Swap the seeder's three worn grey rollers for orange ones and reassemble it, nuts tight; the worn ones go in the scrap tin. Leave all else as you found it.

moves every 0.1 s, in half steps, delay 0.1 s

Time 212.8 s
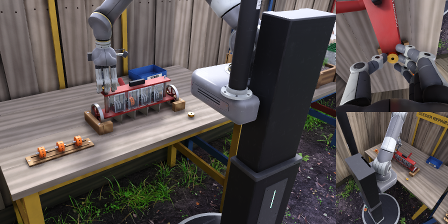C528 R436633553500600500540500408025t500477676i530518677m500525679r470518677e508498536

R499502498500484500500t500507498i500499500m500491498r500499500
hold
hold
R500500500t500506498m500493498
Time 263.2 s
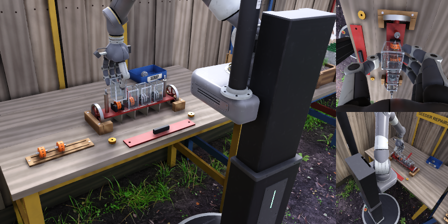C528 R449629559500600500441501581048t500464676i530534678m500535678r470534678e500494505

R494528506e482520501
R498520501501502502500e489512497
hold
hold
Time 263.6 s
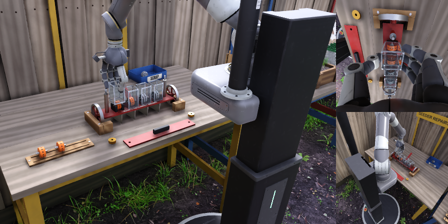C528 R447634561500600500442500581048t500464676i530534678m500535678r470534678e497498507

hold
hold
R502500499
R502502499503500501500
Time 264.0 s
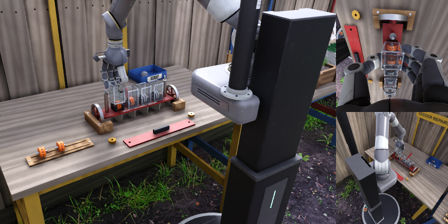C528 R447634561499600500442500581048t500464676i530534678m500535678r470534678e497498507

R500506500
R500508500
R500510500
R500510500
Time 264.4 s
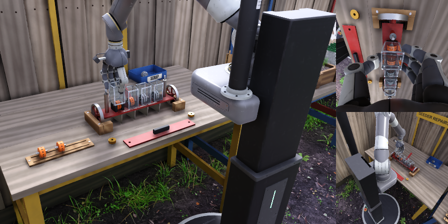C528 R447635561499600501442499581048t500464676i530534678m500535678r470534678e496498506

R502512499
R500512500
R500512500
R500510500
